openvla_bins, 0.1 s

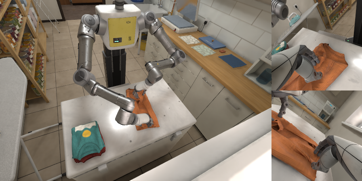R 54 222 865, 10 62 78, 95 -29 11, 29, tips 15 28 134, 25 74 135, 6 73 135, -11 74 131. L 35 31 1022, 5 65 76, 99 -12 5, 30, tips 15 -27 134, 25 -74 135, 6 -74 135, -11 -74 131. Base. Camera 829, 9 -66 -74

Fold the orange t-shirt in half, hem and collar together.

132 127 129 129 128 128 73 128 128 128 128 128 128 128 128 128 128 128 128 133 128 129 128 128 128 74 128 128 128 128 128 128 128 128 128 128 128 128 128 128 128
